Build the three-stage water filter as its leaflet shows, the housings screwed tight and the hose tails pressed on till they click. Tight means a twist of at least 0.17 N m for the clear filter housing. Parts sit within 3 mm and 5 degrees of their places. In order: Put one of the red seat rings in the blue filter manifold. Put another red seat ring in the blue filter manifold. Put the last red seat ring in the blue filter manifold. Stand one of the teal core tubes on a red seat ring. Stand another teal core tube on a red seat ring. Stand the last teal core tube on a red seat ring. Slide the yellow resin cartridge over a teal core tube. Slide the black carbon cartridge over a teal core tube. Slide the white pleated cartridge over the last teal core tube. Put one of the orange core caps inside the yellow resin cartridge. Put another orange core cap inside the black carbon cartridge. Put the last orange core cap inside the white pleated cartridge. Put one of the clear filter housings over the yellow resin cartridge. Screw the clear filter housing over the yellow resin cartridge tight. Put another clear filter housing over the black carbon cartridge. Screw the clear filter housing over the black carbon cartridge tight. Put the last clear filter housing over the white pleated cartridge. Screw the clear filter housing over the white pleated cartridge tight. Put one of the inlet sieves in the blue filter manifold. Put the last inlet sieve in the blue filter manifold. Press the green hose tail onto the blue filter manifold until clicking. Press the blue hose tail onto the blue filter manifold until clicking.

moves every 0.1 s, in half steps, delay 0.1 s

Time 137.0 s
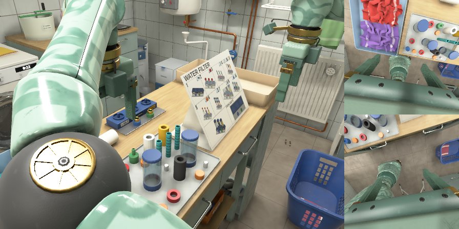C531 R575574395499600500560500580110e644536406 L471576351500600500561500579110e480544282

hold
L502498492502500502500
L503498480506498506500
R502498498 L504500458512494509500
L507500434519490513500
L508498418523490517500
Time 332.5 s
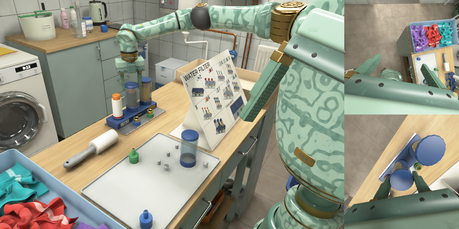C531 R461620494500600500600500509057e530547494 L529548301459591490450487585110e606511261

R500498502502612504500
R500498500502612504500
R500500500502614504500
R500500500502612504500
R500500502504612504500
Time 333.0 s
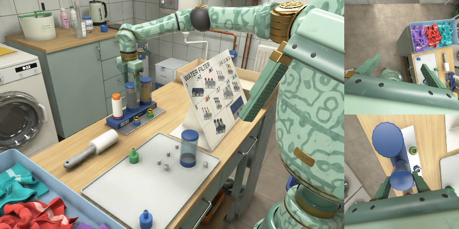C531 R460620494501600498551498414057e530548494 L529548301459591490450487585110e606511261

R500500502504612504500
R500500502506612504500
R500500502506612502500
R502500500506612502500e498494502
R502500500506614500500
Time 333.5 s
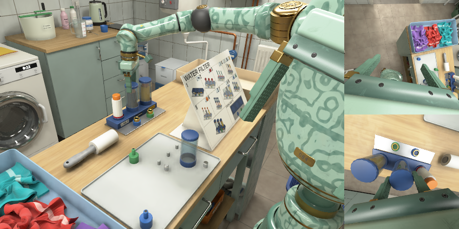C531 R460620494499600498464498407057e531548494 L529548301459591490450487585110e606511261

R502500500504612500500
R502500500504614498500
R502500500504612498500
R502500500502614498500
R502500500502614498500
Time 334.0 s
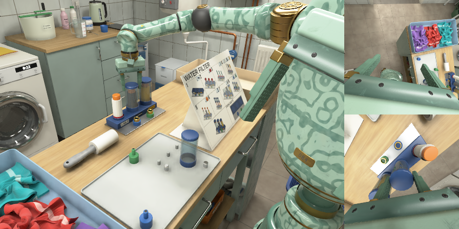C531 R460620494499600499400499492057e531548495 L529548301459591490450487585110e606512261

R502500500502612500500
R502500500502610500500
R500500500500612500500
R500500500500614502500
R500500500502614502500
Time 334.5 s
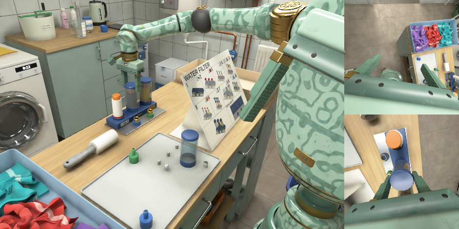C531 R460620494500600500432500574057e531549494 L529548301459591490450487585110e606512261

R500500500502604502500
R500500500502566502500
R500500500502528502500
hold
hold
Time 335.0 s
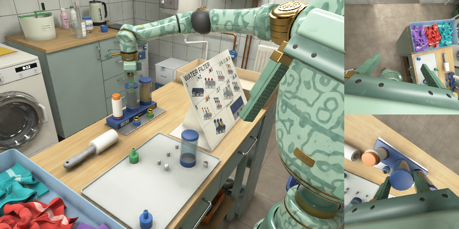C531 R461620494500600499487501599057e531550494 L529548301459591490450487585110e606512261

R500500500502500502511
hold
hold
hold
R502500500500492500500
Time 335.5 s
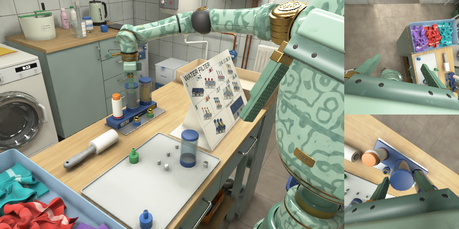C531 R460620494499600500487500599068e531550494 L529548301459591490450487585110e606512261

R502500500500456500500
R500498500500416498500
R500498500500396498500
R500500500500392498500
R500500502500392498500
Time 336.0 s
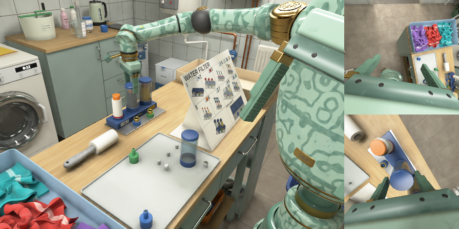C531 R460621494500600500426500567068e531550494 L529548301459591490450487585110e606512261

R500498502500392498500e498490498
R500498500498390500500
R500498500498390500500
R502500500500392498500
R502498500500392498500
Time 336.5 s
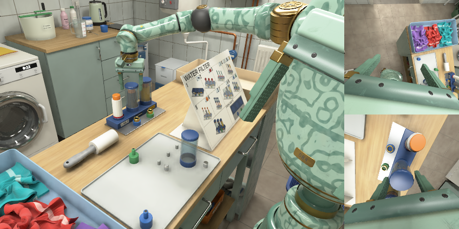C531 R460621494499600500401499485068e531548494 L529548301459591490450487585110e606511261

R500498500500392498500
R500498500498394498500
R500500500498390498500
R502500500500392500500
R502500500500390500500
